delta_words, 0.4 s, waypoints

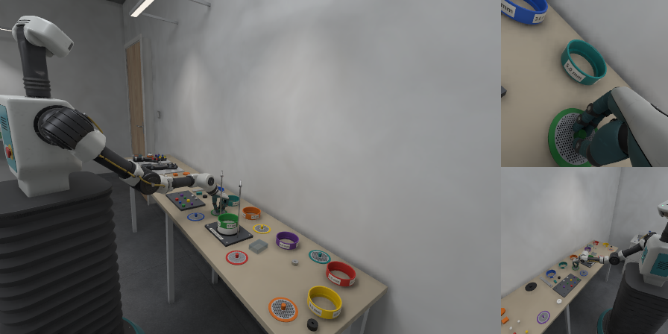R -136 590 1232, 0 100 0, 68 0 73, 6, tips 15 35 124, 24 55 126, 6 56 125, -10 40 63, -21 39 57. Base. Camera 609, 2 26 97, 100 -7 0

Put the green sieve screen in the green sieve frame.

R right 1 up 19 close 6t501509498i499495498m500496498r500500495l500500497 B500500500
